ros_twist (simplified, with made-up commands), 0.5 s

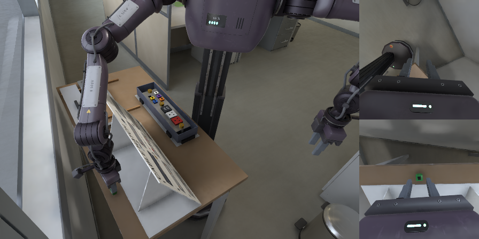R 520 -321 64, 0 0 -100, -68 -73 0, 38. L 349 367 264, 0 0 -100, 100 0 0, 38. Base. Camera 919 -41 830, -72 -8 -69, -17 98 6

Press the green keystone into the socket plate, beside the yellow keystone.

right_twist: {linear: {x: -0.002, y: 0.003, z: -0.071}, angular: {x: 0.01, y: 0.00, z: 0.00}}
right_gripper: {position: 0.038}
left_twist: {linear: {x: 0.000, y: 0.000, z: 0.000}, angular: {x: 0.00, y: 0.00, z: 0.00}}
left_gripper: {position: 0.038}
cmd_vel: {linear: {x: 0.000, y: 0.000}, angular: {z: 0.000}}
